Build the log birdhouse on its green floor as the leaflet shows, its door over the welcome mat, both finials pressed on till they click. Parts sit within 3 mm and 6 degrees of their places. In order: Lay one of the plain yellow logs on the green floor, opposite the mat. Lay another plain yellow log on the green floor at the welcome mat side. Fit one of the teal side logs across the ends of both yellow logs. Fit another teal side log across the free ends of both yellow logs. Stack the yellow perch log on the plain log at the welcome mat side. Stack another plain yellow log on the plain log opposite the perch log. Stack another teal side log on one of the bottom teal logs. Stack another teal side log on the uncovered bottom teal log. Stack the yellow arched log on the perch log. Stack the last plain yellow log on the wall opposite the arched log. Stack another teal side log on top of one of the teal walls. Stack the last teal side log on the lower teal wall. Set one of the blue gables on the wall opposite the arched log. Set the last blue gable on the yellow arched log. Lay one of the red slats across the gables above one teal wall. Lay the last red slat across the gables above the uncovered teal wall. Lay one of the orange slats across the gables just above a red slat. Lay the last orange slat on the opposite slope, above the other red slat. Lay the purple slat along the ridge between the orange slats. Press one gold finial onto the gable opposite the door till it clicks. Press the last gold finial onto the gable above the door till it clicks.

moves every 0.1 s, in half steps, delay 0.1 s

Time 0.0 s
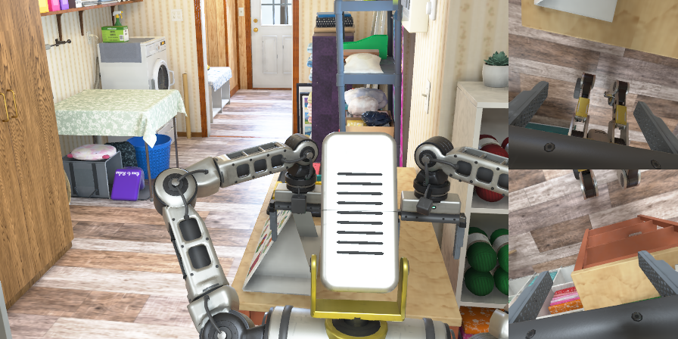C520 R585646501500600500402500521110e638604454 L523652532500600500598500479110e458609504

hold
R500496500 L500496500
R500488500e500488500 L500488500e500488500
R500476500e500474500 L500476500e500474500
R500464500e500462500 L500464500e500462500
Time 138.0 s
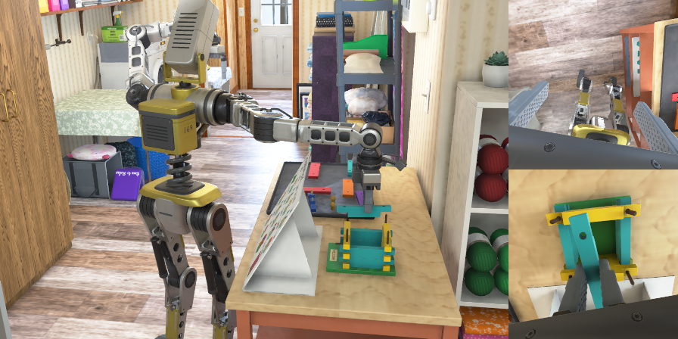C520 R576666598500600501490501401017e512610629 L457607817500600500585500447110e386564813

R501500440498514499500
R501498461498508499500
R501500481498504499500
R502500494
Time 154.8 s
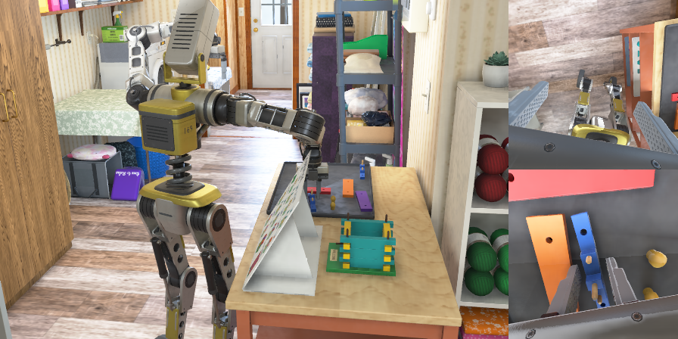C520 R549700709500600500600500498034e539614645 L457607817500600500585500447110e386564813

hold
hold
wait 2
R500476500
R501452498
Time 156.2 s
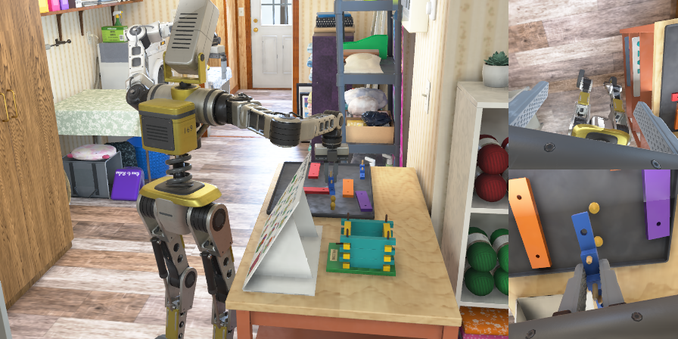C520 R567676686500600500600501494017e519614632 L457607817500600500585500447110e386564813

R559468397498506499500e480496490
R551468391498504499500e482496491
R544472388498504499500
R540476387500506500500
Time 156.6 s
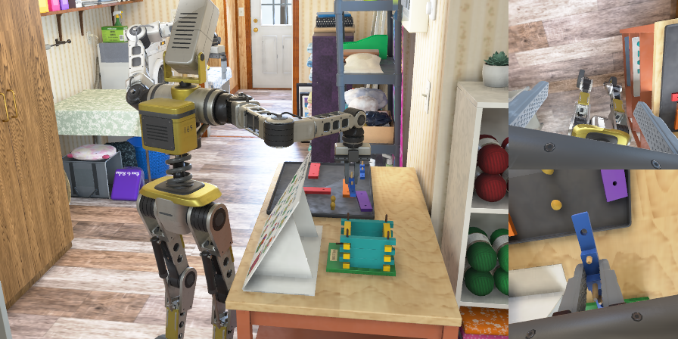C520 R580669664500600500599500490017e515614630 L457607817500600500585500447110e386564813

R535486383
R531494381498504499500e500500500
R526498379498506499500e507502503
R521500379498506499500e513502505
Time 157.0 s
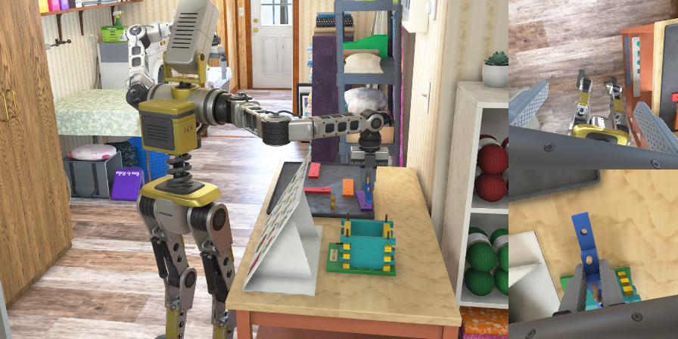C520 R587666639499600501599501486017e516613630 L457607817500600500585500447110e386564813

R518502378498504499500e522500509
R516502381498504499500e531502515
R512502397496504498500
R508500417
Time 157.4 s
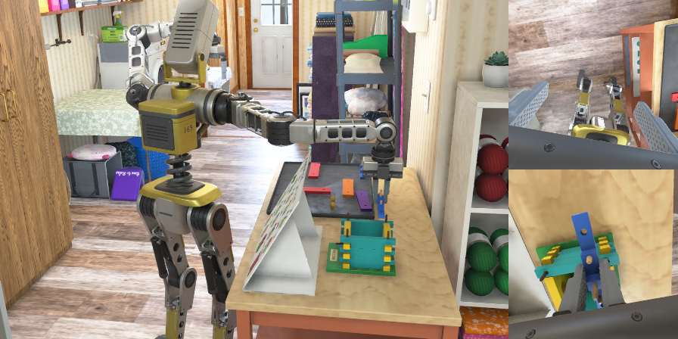C520 R590666613499600501598501482017e522613633 L457607817500600500585500447110e386564813

R505500441498502499500
R504500463
R505500483
R502500494
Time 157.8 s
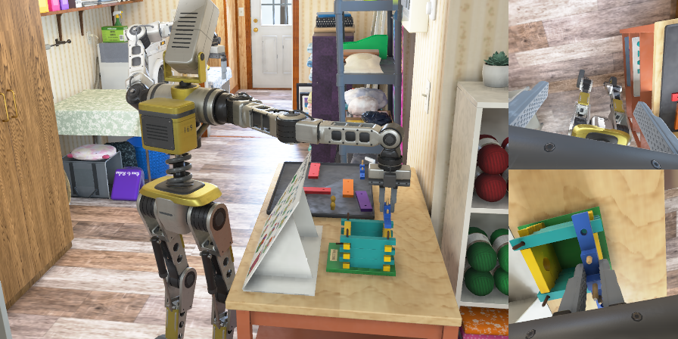C520 R591666602500600501598500481017e528613636 L457607817500600500585500447110e386564814

hold
hold
R502512501
R501522503
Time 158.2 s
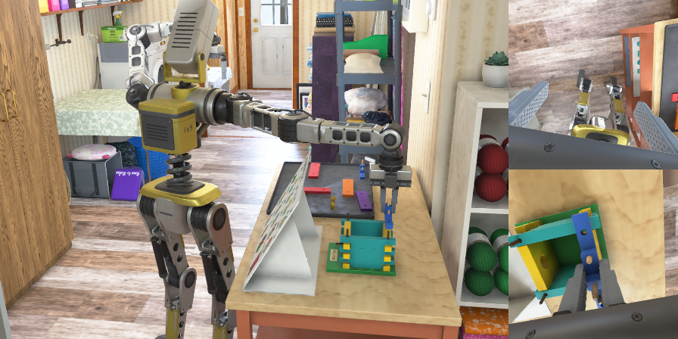C520 R591667602500600500598500481017e528613636 L457607817500600500585500447110e386564813

R501524503
R500520500
R500526500
R502532501
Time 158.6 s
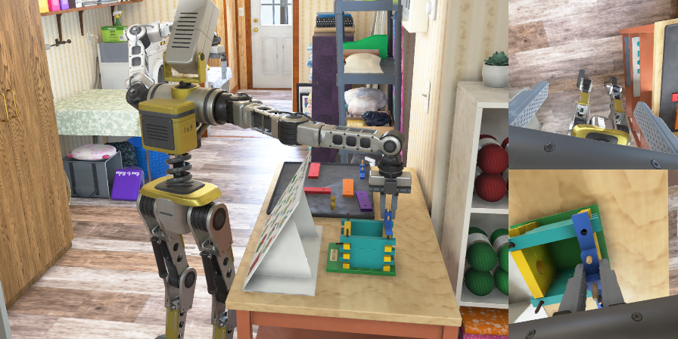C520 R591672602500600500598500481017e528615636 L457607817500600500585500447110e386564813

R502524501
R500512500
R500504500
hold
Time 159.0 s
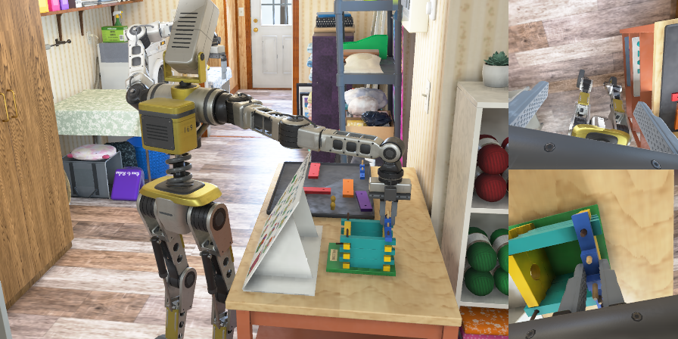C520 R591676602500600500598500481017e528617637 L457607817500600500585500447110e386564813

hold
R500500500500498500510
R500500500500498500509
R500500500500500500500
hold
